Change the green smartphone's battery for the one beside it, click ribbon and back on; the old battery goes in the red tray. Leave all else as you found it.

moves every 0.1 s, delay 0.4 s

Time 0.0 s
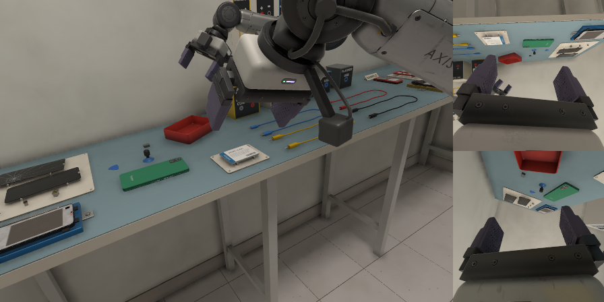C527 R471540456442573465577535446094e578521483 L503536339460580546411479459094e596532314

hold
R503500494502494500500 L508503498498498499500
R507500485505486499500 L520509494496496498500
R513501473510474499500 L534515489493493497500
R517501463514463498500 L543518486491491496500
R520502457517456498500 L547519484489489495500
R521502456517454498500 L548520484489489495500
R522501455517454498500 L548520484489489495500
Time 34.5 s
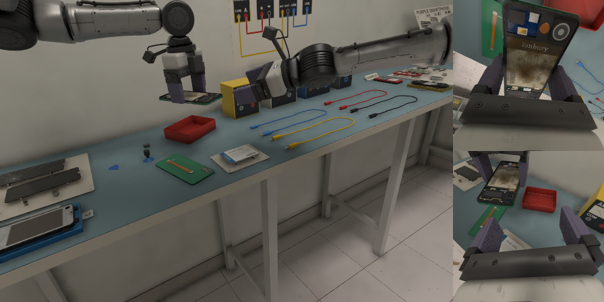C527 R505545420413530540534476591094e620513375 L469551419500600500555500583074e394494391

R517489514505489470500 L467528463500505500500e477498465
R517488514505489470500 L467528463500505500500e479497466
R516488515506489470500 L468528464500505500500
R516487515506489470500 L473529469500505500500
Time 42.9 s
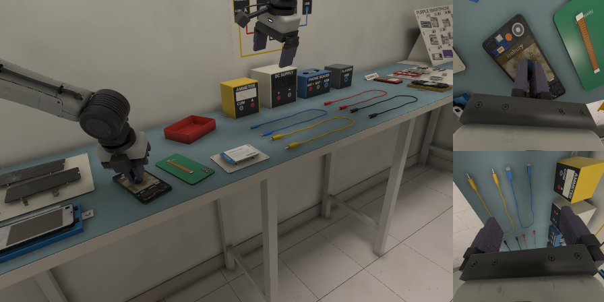C527 R526531437486594532447465577094e614480430 L438583385499594534600500504009e372494359

L510477528500498500500e504493520
L515488542500497500500e512499530
L518494551500497500500e518501535
L519496552500497500500e521501535
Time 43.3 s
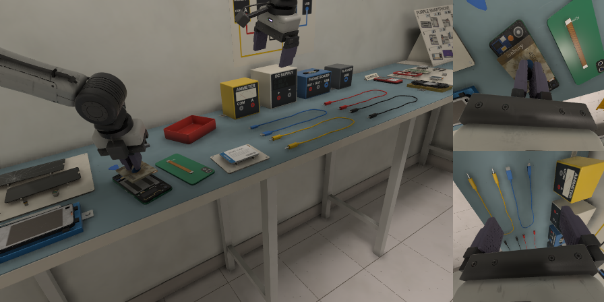C527 R526531437486594532447465577094e614479430 L438574386499594533600500504009e370490359

L518496551500497500500e522500534
L518497552501496500500e523500533
L518499552501496500500e525500533
L518501552500497500500
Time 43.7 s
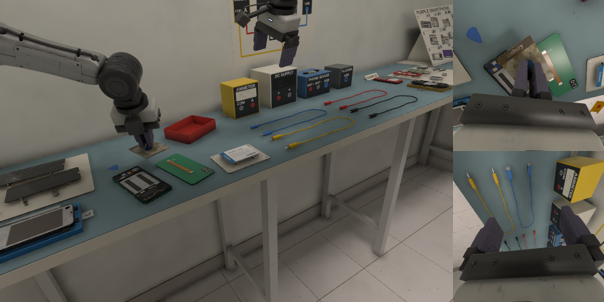C527 R526531438486594532447465577094e614479430 L445569406497594533600500508009e376488373

L518502551500497500500
L518502551500497500500
L518503551500497500500e531501526
L517504549500497500500e532500525
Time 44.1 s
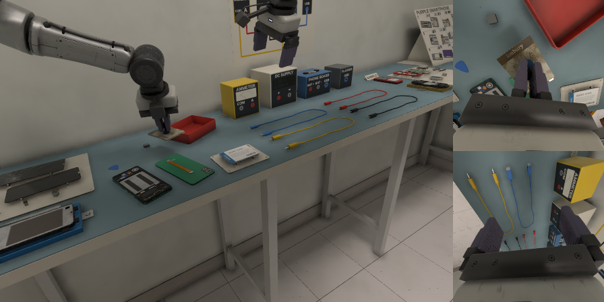C527 R526531437486594532447465577094e614479430 L451569425496594533599500513009e383488384

L513504538501497500500e526501518
L508505524e518502510
L503504510500499500500
hold
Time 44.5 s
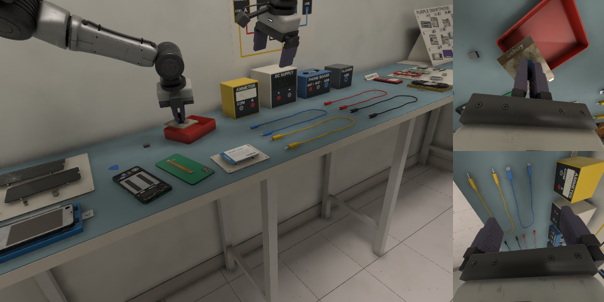C527 R526531437486594532447465577094e614479430 L458570446494594533599500517009e395489395

hold
hold
L500500500
L500501500
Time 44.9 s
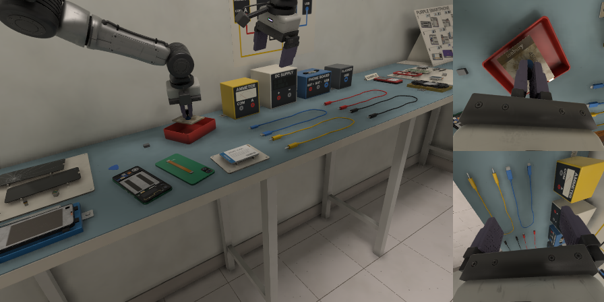C527 R526531437486594532447465577094e614479430 L461572455493594533598500520009e403490401

L500509500
L500518500
L500525499
L500526500501500500500
L500520500501500499500
L500512500501500497500
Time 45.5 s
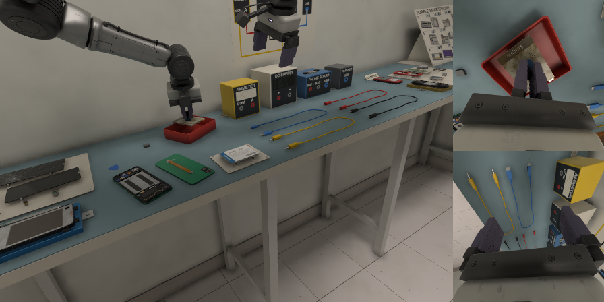C527 R526531438486594532447465577094e614479430 L460574455493594533598500520009e404490401

L499506500502500491500e491501494
L497505499503500484500
L497505499503500482500
L496506498502500484500
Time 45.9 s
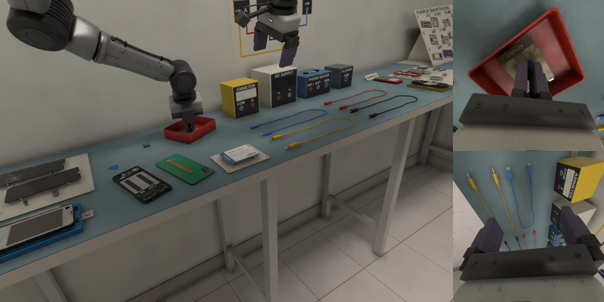C527 R526531437486594532447465577094e614479430 L461583455494594534598499520009e407496399

L497506498501500490500
L498506499
hold
hold
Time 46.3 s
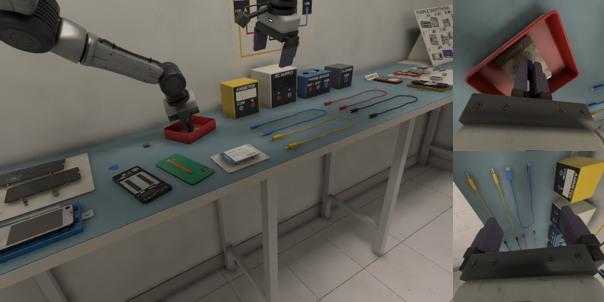C527 R526531438486594532447465577094e614479430 L460582455512592537596480519009e402496395

L499503499
L499497498
L499485498
L501472498
L506469493500498501500e490487502
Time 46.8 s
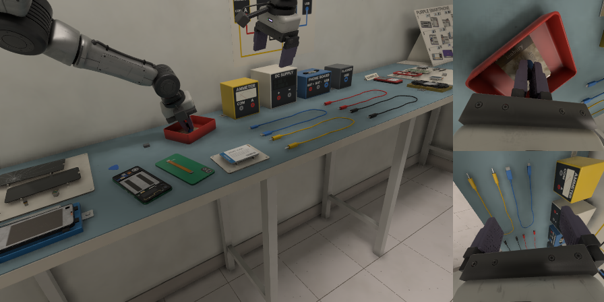C527 R526531438486594532447465577094e614479430 L460583455518591538595474519009e399497393

L513475483499495502500e495494501
L523486470498491504500e504506499
L529495462497488505500e513516497
L533498458497487506500e521521498
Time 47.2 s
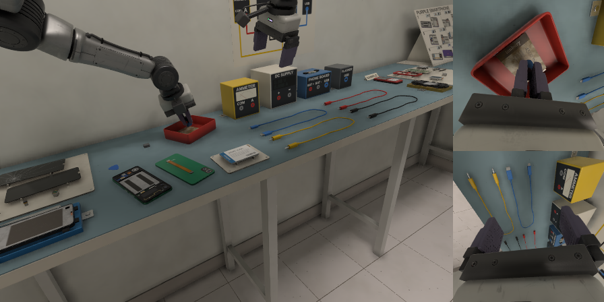C527 R526531438486594532447465577094e614479430 L460575454517591538595474519009e397494393

L534499458497487506500e525522498
L533500457497487506500e528523498
L533501457497488506500e531523498
L533501457497488506500e534524496
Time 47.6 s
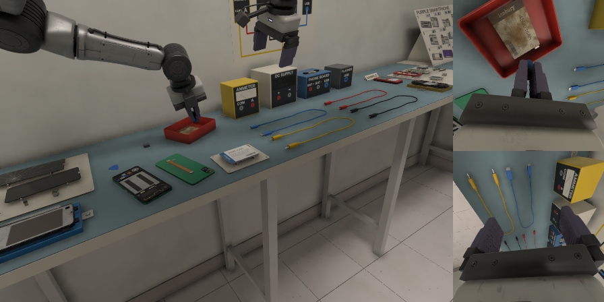C527 R526531437486594532447465577094e614479430 L470570442507593537593480532009e397495392

L533502457497487506500e537524494
L532503458497487506500e539523492
L529505461497488506500e538522490
L521508471498492504500
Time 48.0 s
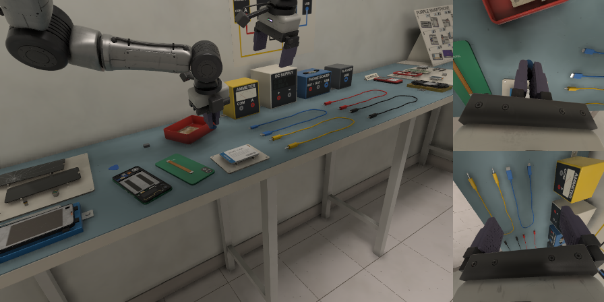C527 R526531437486594532447466577094e614479430 L483570425493594533587490549009e408505392

L513510482499495502500
L505508493
hold
L500500500500500500500
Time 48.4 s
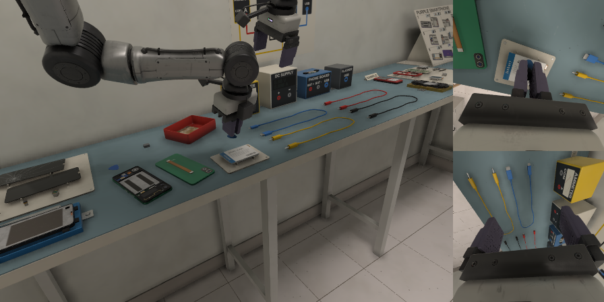C527 R526531437486594532447465577094e614479430 L496571409480594527577499564009e424514389

L500500500
hold
hold
L500506500
L500513500
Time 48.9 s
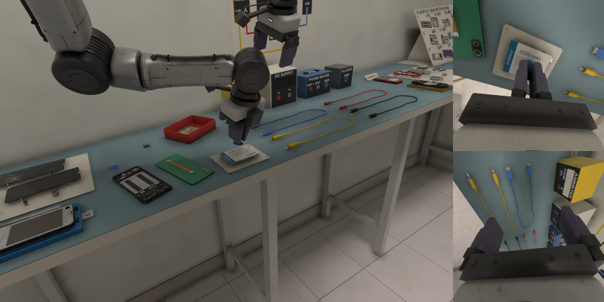C527 R526531437486594532447465577094e614479430 L499574405478594526575500566009e428517387

L501519499
L501519499
L500514500
L499508501e502500501
hold
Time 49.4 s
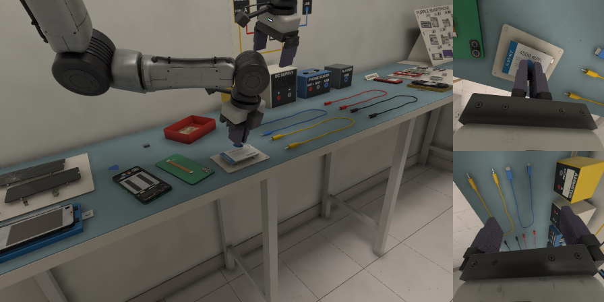C527 R526531437486594532447465577094e614479430 L499576406478594526575500566009e429518386

hold
hold
L499497500
L496489499500502500500
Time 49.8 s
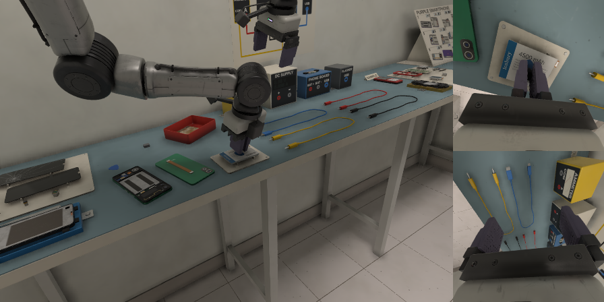C527 R526531437486594532447465577094e614479430 L499581405478594526575500566009e430519384

L485482496500509500500
L472483493501517499500e462484506
L459489489501524499500e448478504
L452495486501528499500e442474500
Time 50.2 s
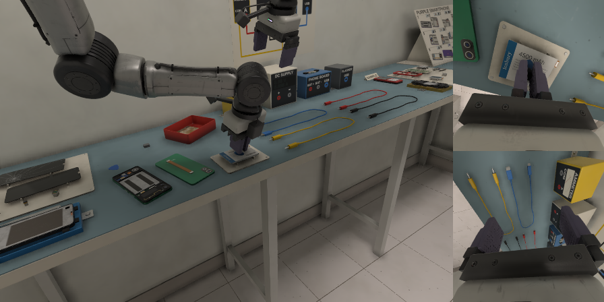C527 R526532437486594532447465577094e614480430 L499581405478594526575500566009e430519385

L449498484501530499500e439470496
L449499484502531498500e441466492
L448500484502531498500e443463489
L449501484501531499500e445463483
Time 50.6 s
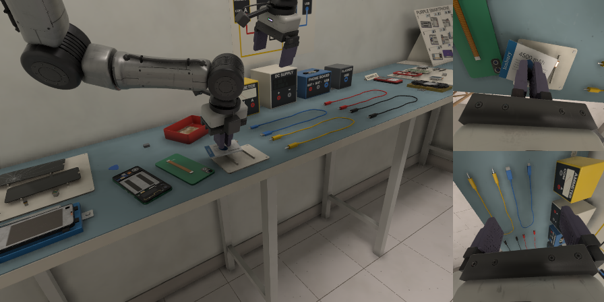C527 R526531438486594532447465577094e614479430 L487575402487594531590498544009e416513386

L449501483501530499500e446467469
L450501483501530498500e447471454
L450503483501530498500e452473447
L454505484502528499500e462475451
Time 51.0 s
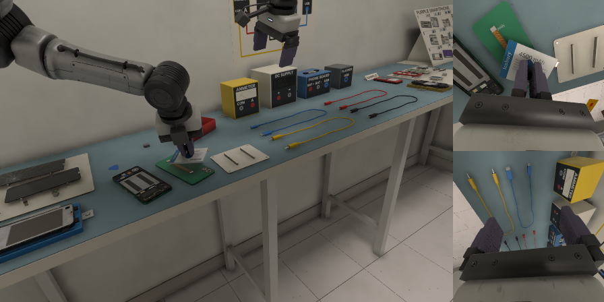C527 R526531437486594532447465577094e614479430 L463575394506593536600495496009e387496381

L467508489502520499500e478483469
L481512494501512499500e491492487
L493509498e498498498
L498504500500502500500
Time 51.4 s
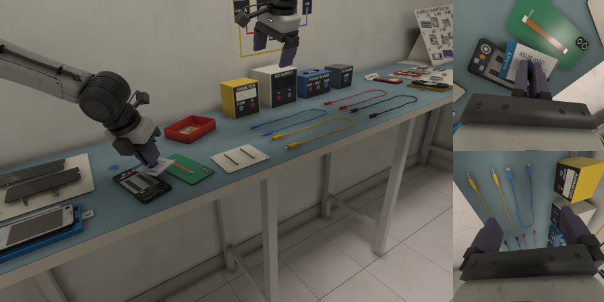C527 R526531437486594532447465577094e614479430 L446575387521592532591493460009e371488366

hold
hold
hold
L500504500
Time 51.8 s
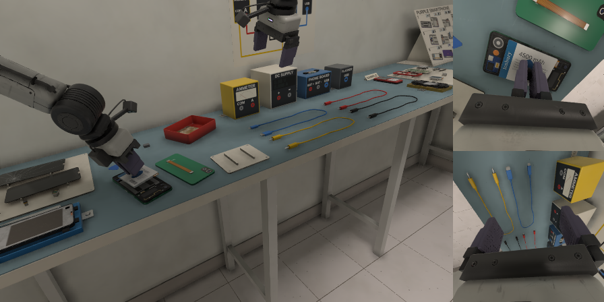C527 R526531438486594532447465577094e614479430 L438579385526592530584493446009e366483358

L500507500
L500508500
L500506500
L498504500
L497501500
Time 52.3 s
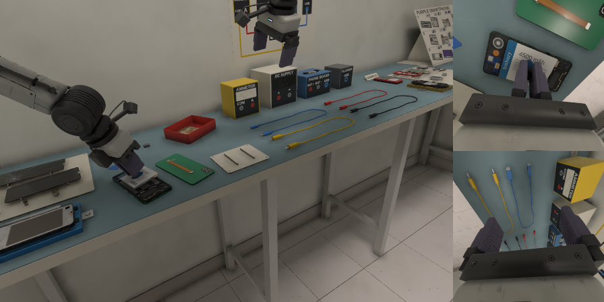C527 R526531437486594532447465577094e614479430 L438580385526592530584493446009e366483358

L498501500500500502500
L499502501500500503500
L500503501500500504500
L500503501499500505500
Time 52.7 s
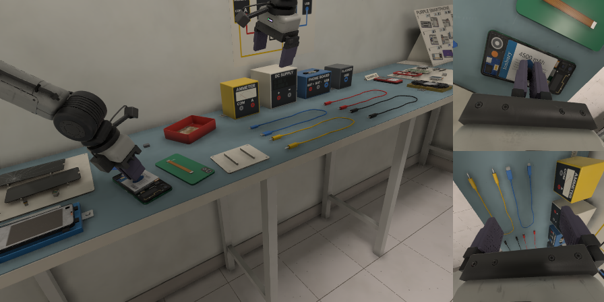C527 R526531437486594532447465577094e614479430 L438582385526592530584493446009e367485358

L500503500499500505500
L500503500
L500502500500500502500
hold
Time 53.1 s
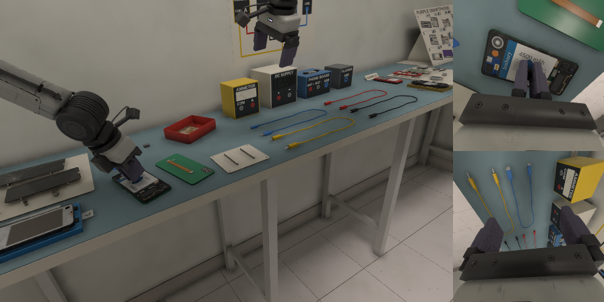C527 R526531437486594532447465577094e614479430 L438583385522593530584497446009e367485359

hold
hold
L500503501499500498500
L499504501497500495500e498499496
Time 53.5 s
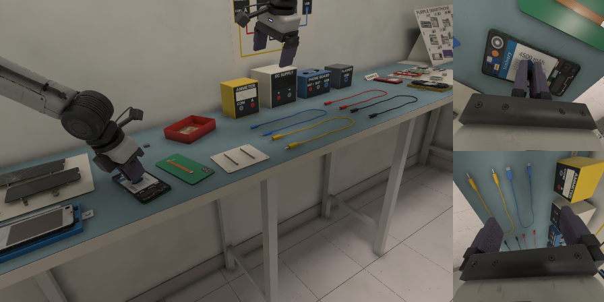C527 R526531437486594532447465577094e614479430 L438583385518594529584500446009e369486361

L499505501493500490500e496496495
L498505501491500487500
L498505501491500487500
L498506501492500489500
L499506501495499493500
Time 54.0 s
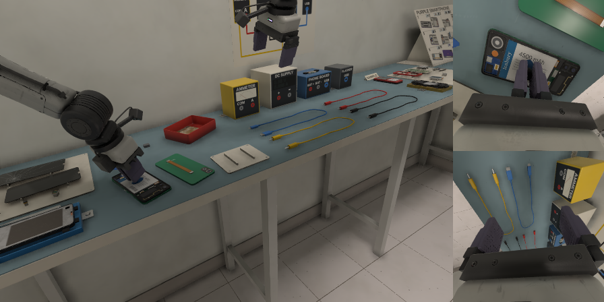C527 R526531437486594532447465577094e614479430 L438583385522594526584495446009e368485360

hold
hold
L500506500500500500500
hold
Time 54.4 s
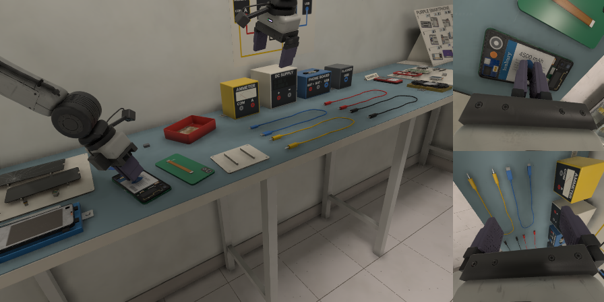C527 R526532437486594532447465577094e614479430 L437583385537591517582477447009e366481362

hold
L500502500
L500497500
L500487502500498501500
L501478505500495501500
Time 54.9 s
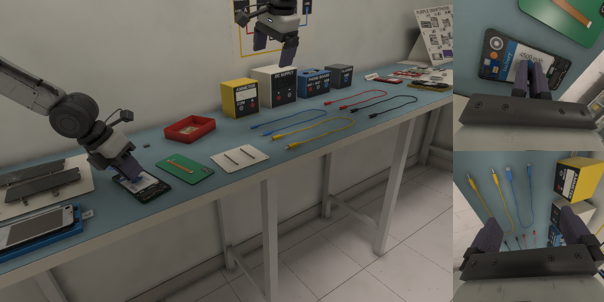C527 R526531437486594532447465577094e614479430 L437583385539591516581474448009e366481363

L501480514500487503500e494499486
L500488523500478506500e499511485
L500496529500471508500e506519492
L500499532501468508500e511520501
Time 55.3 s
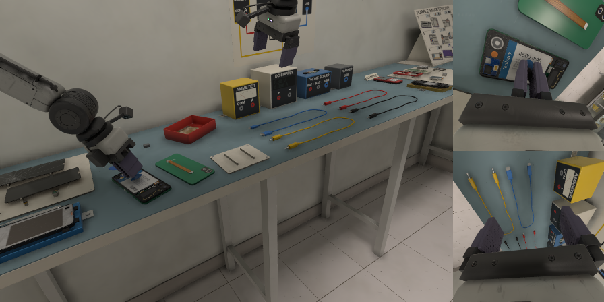C527 R526531437486594532447465577094e614479430 L437579386537591517583475451009e365478362

L500500533502467509500e515522507
L499500532501467509500e517522512
L499501532501468509500e519522516
L499502530501469508500e521521518
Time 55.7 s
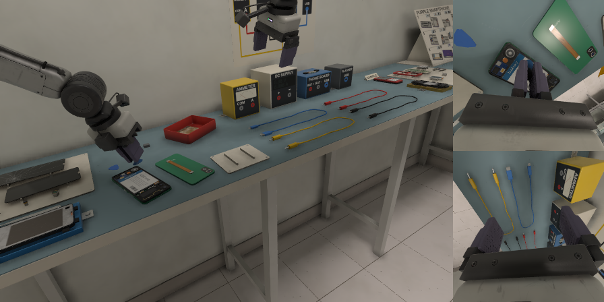C527 R526531437486594532447465577094e614479430 L437575395523594526596483479009e365482358

L500509524501476507500
L500517515500484505500
L500521507500492503500
L500520502
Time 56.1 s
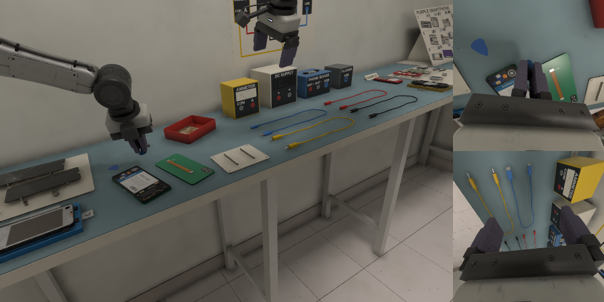C527 R526531437486594532447465577094e614480430 L436576410494595532596496529009e374493365

L500514500
L500508500500500499528
hold
hold
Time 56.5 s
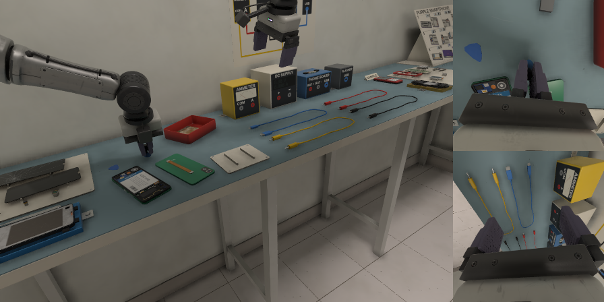C527 R526531438486594532447465577094e614479430 L436582414485594530590501543009e379498368

hold
hold
hold
hold
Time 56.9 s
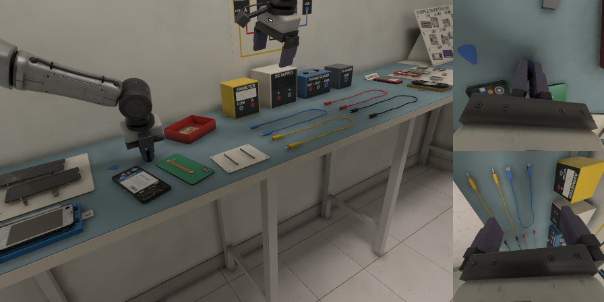C527 R526531437486594532447465577094e614479430 L436585414486594530590500543009e381500367

hold
hold
hold
L500492500
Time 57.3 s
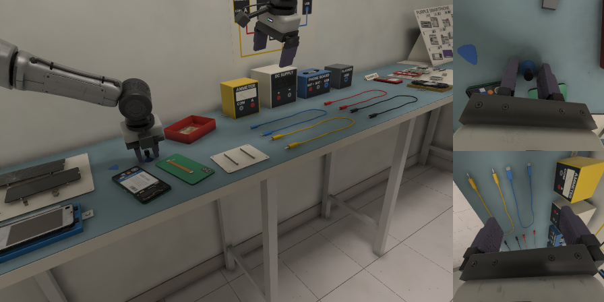C527 R526531437486594532447465577094e614480430 L436585414486594530590500543037e381500367

L500484499
L504476497498499498500e492489502
L511474492496496496486e494489504
L524481485491491491500
L536493476486486487500
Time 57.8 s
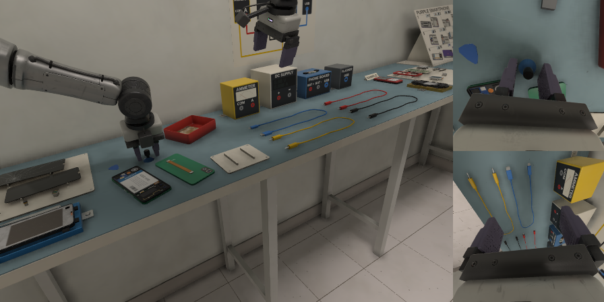C527 R526531437486594532447465577094e614480430 L436583414486594530590500543037e380499367

L543503471484483488500
L543506471486483492500
L535507477489486496500e521520504
L525506483492489498500e517514504
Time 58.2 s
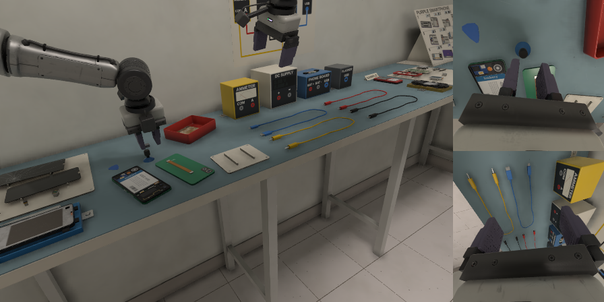C527 R526531438486594532447465577094e614479430 L442575410492597521586496551026e378496368

L512503491496494500500
L505501496498498500500
hold
hold
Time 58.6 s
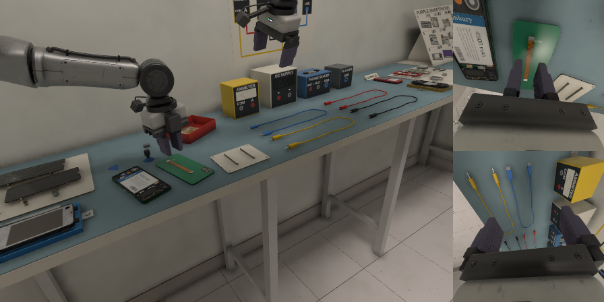C527 R526531437486594532447466577094e614479430 L458577400500600503572498569023e386504369

hold
hold
L500504500
L500509500
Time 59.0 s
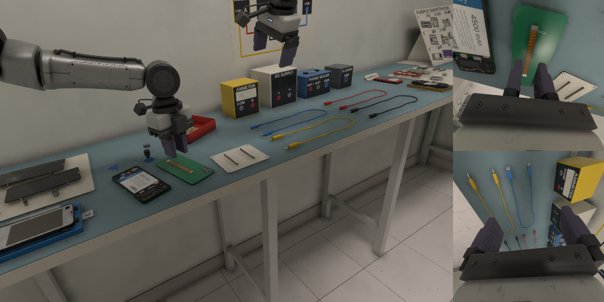C527 R526531437486594532447465577094e614479430 L461577398500600500570500572023e388506370

L500515500
L500520500
L500519500
L500516500
L499510500
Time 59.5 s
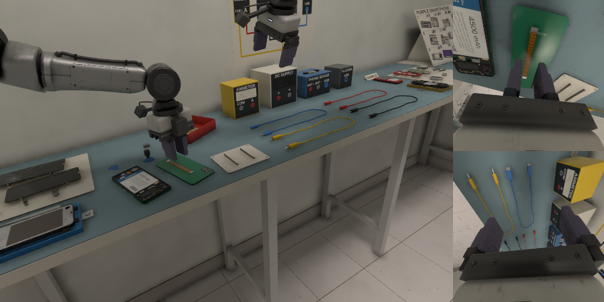C527 R526531437486594532447465577094e614479430 L460581398500600500570500572023e389507369

L499505500
L500502500
L500502500500499500485
hold
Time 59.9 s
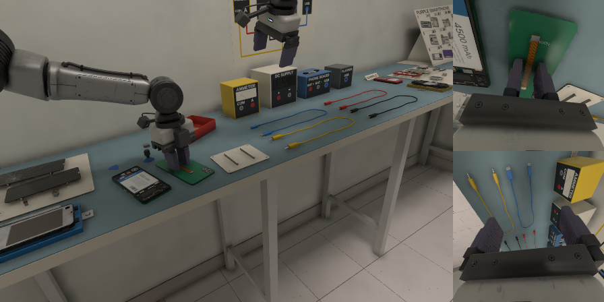C527 R526531437486594532447465577094e614479430 L460587398500600500570500572023e391509368

hold
hold
hold
hold
hold
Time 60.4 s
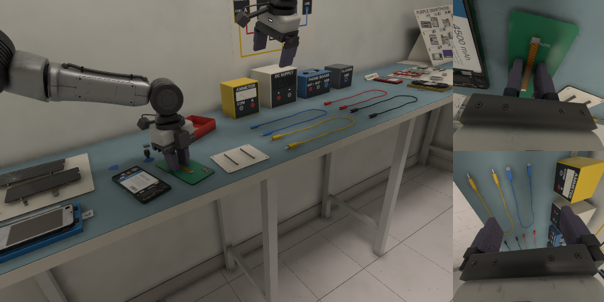C527 R526531437486594532447465577094e614479430 L460587398500600500569500572023e391510368

hold
hold
hold
L500494499
